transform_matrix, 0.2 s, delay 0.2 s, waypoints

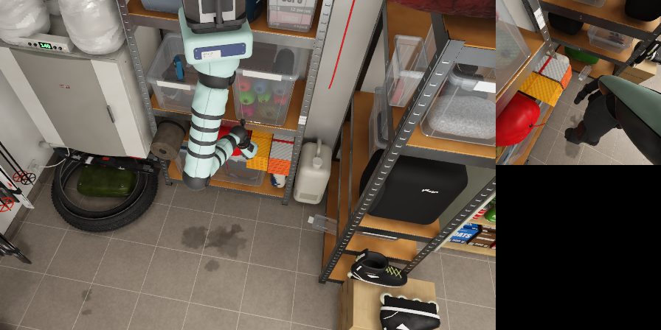R 186 -137 915, 52 27 -81, -28 -84 -46, 32, tips 15 14 125, 23 78 126, 5 43 75, -11 40 66, -27 37 60. Base. Camera -906 119 2341, 57 -14 -81, -21 -98 3
matrix: 0.808 -0.283 0.516 0.186 -0.470 -0.839 0.275 -0.137 0.355 -0.464 -0.811 0.915; gripper: 0.032; thumb: 0.015 0.014 0.125; index: 0.023 0.078 0.126; middle: 0.005 0.043 0.075; ring: -0.011 0.040 0.066; little: -0.027 0.037 0.060
base: 0.000 0.000 0.000

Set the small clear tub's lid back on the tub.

matrix: 0.604 -0.500 0.621 0.173 -0.727 -0.665 0.172 -0.153 0.327 -0.555 -0.765 0.890; gripper: 0.031; thumb: 0.015 0.014 0.124; index: 0.024 0.079 0.126; ring: -0.012 0.041 0.066; little: -0.027 0.038 0.060
